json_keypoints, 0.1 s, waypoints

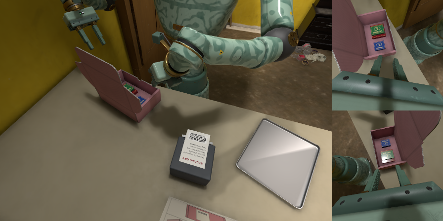R 444 -205 205, 15 57 -81, 99 -10 11, 44. L 463 111 171, -12 -54 -83, -88 45 -16, 30. Base. Camera 775 358 546, -48 -35 -81, -55 84 -3
{"right": {"points": [425.9, -272.9, 302.7, 412.2, -201.7, 201.8, 475.7, -208.0, 209.2]}, "left": {"points": [477.6, 176.2, 270.8, 441.1, 122.3, 166.8, 485.6, 99.9, 175.1]}, "base": [0.0, 0.0, 0.000]}

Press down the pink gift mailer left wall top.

{"right": {"points": [479.2, -285.7, 332.6, 453.5, -198.9, 247.6, 517.6, -202.9, 248.3]}, "left": {"points": [524.2, 201.5, 269.4, 492.6, 129.1, 175.6, 542.7, 123.2, 176.8]}}
